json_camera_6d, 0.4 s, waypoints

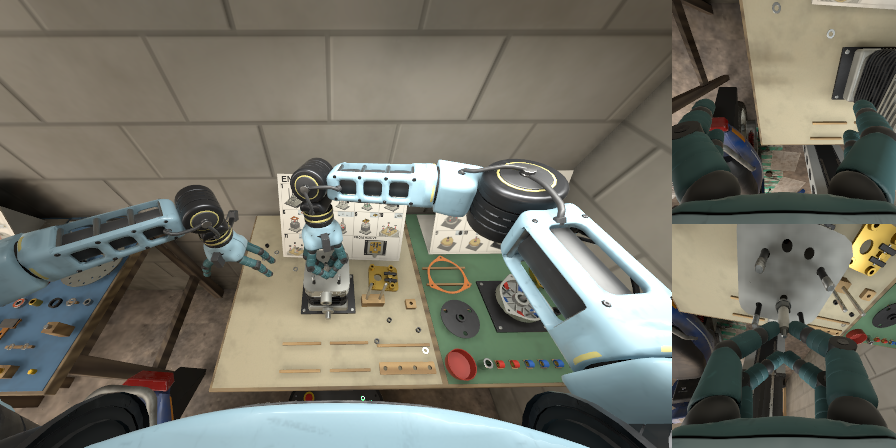R -21 105 528, 9 84 54, 96 -21 16, 6, tips 19 -11 130, 19 12 131, -19 5 129, -19 -6 128. L -245 111 575, 0 63 78, 100 0 0, 112, tips 19 77 124, 19 -77 124, -19 -77 124, -19 77 125. Base. Head 0 52. Camera 1525, 0 -62 -79
{"right": {"position": [-0.021, 0.105, 0.528], "rotation": [-0.252, -0.502, 0.827, 0.963, -0.213, 0.164], "gripper": 0.006, "thumb": [0.019, -0.011, 0.130], "index": [0.019, 0.012, 0.131], "middle": [-0.019, 0.005, 0.129], "ring": [-0.019, -0.006, 0.128]}, "left": {"position": [-0.245, 0.111, 0.575], "rotation": [0.003, -0.780, 0.625, 1.000, 0.003, 0.000], "gripper": 0.112, "thumb": [0.019, 0.077, 0.124], "index": [0.019, -0.077, 0.124], "middle": [-0.019, -0.077, 0.124], "ring": [-0.019, 0.077, 0.125]}, "base": [0.000, 0.000, 0.000], "head": [-0.001, 0.901]}

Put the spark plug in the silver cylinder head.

{"right": {"position": [-0.021, 0.108, 0.533], "rotation": [-0.242, -0.490, 0.837, 0.963, -0.227, 0.146], "gripper": 0.000, "thumb": [0.019, 0.001, 0.125], "index": [0.019, -0.007, 0.121], "middle": [-0.019, -0.008, 0.122], "ring": [-0.019, 0.008, 0.121]}, "left": {"position": [-0.246, 0.112, 0.575], "rotation": [-0.006, -0.783, 0.621, 1.000, 0.001, 0.010], "gripper": 0.112, "thumb": [0.019, 0.078, 0.124], "index": [0.019, -0.077, 0.124], "middle": [-0.019, -0.077, 0.124], "ring": [-0.019, 0.077, 0.124]}, "base": [0.000, 0.000, 0.000], "head": [0.002, 0.896]}
